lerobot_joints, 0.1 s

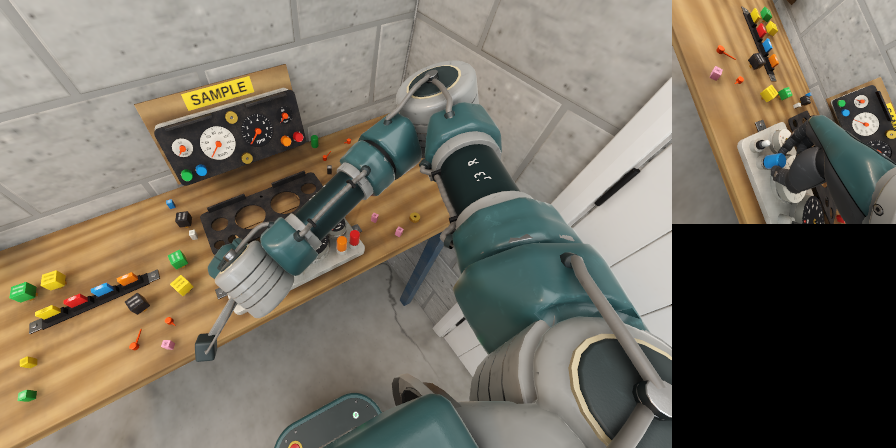R joints 86 27 -113 132 31 -79 79, 401 19 68, 13 -21 -97, 83 56 -1, 8, tips 16 30 124, 16 61 126, 7 45 63, -10 43 56, -22 42 50. Torso joints 736. Base. Camera 118 -33 596, 52 -24 -82, -43 -90 0
{"j1.pos": 86.4, "j2.pos": 27.2, "j3.pos": -113.5, "j4.pos": 131.5, "j5.pos": 30.7, "j6.pos": -79.0, "j7.pos": 78.7, "grip.pos": 9, "thumb_x.pos": 16.0, "thumb_y.pos": 29.5, "thumb_z.pos": 124.4, "index_x.pos": 15.9, "index_y.pos": 60.9, "index_z.pos": 125.7, "middle_x.pos": 6.8, "middle_y.pos": 44.9, "middle_z.pos": 62.7, "ring_x.pos": -10.2, "ring_y.pos": 43.1, "ring_z.pos": 55.9, "little_x.pos": -22.0, "little_y.pos": 42.1, "little_z.pos": 50.5, "t1.pos": 735.8, "forward.pos": 0.0, "left.pos": 0.0, "turn_left.pos": 0.0}

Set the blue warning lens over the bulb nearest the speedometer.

{"j1.pos": 85.8, "j2.pos": 27.2, "j3.pos": -113.8, "j4.pos": 131.2, "j5.pos": 30.0, "j6.pos": -78.9, "j7.pos": 78.7, "grip.pos": 0, "thumb_x.pos": 16.8, "thumb_y.pos": 41.4, "thumb_z.pos": 121.4, "index_x.pos": 16.8, "index_y.pos": 50.3, "index_z.pos": 122.2, "middle_x.pos": 6.8, "middle_y.pos": 44.9, "middle_z.pos": 63.0, "ring_x.pos": -10.3, "ring_y.pos": 43.3, "ring_z.pos": 55.9, "little_x.pos": -21.6, "little_y.pos": 42.1, "little_z.pos": 50.3, "t1.pos": 735.8, "forward.pos": 0.0, "left.pos": 0.0, "turn_left.pos": 0.0}
